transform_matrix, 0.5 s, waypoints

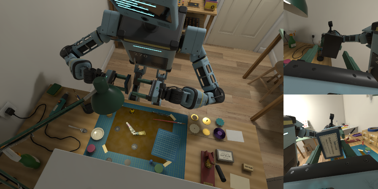R 406 -54 1074, -2 100 0, 100 2 -1, 65. L 409 12 1079, 0 -100 0, -100 0 0, 82. Base. Camera 901 153 1760, -55 -13 -83, -27 96 3
right matrix: 0.006 1.000 -0.022 0.406 0.005 0.022 1.000 -0.054 1.000 -0.006 -0.005 1.074; gripper: 0.065
left matrix: -0.003 -1.000 -0.003 0.409 -0.005 0.003 -1.000 0.012 1.000 -0.003 -0.005 1.079; gripper: 0.082
base: 0.000 0.000 0.000

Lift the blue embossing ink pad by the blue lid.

right matrix: 0.005 1.000 -0.021 0.405 0.005 0.021 1.000 -0.046 1.000 -0.005 -0.005 1.074; gripper: 0.055
left matrix: -0.004 -1.000 -0.003 0.409 -0.006 0.003 -1.000 0.004 1.000 -0.004 -0.006 1.078
base: -0.001 0.000 0.000
